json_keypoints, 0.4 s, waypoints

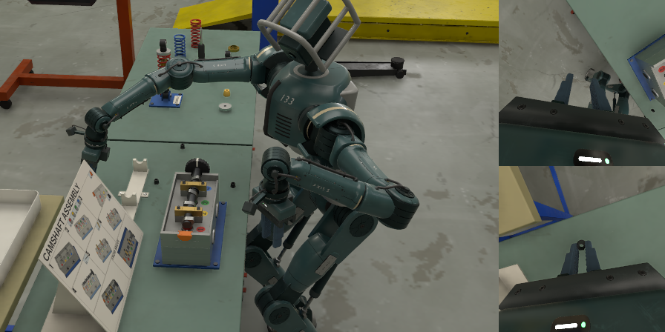R 669 -194 68, 19 -8 -98, -41 -91 0, 14. L 298 451 242, 0 0 -100, 30 -96 0, 33. Base. Camera 727 1570 1229, -26 -79 -55, -95 30 2
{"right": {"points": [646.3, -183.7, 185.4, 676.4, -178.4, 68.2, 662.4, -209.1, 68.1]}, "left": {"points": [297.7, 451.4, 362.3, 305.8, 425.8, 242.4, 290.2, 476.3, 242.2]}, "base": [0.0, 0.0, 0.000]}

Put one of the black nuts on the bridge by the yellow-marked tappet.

{"right": {"points": [571.1, -77.6, 252.5, 596.7, -66.7, 135.3, 596.8, -86.7, 135.2]}, "left": {"points": [297.6, 451.4, 362.4, 305.7, 425.8, 242.4, 290.1, 476.4, 242.3]}}
